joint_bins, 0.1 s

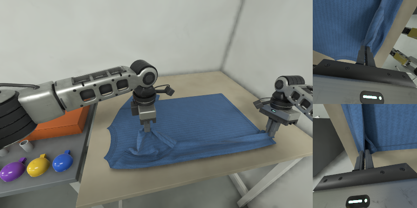R joints 38 60 -25 61 59 -106 -103, 390 -559 480, -23 1 -97, 97 -1 -23, 5. L joints 84 2 -86 73 84 -91 -19, 457 -54 555, -1 0 -100, -100 1 1, 4. Torso joints 402. Base. Head -12 38. Camera 124 -18 922, 77 -16 -61, -21 -98 0

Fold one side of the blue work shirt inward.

132 125 126 123 125 128 126 14 126 126 127 120 125 132 122 14 128 128 128 128 128 128
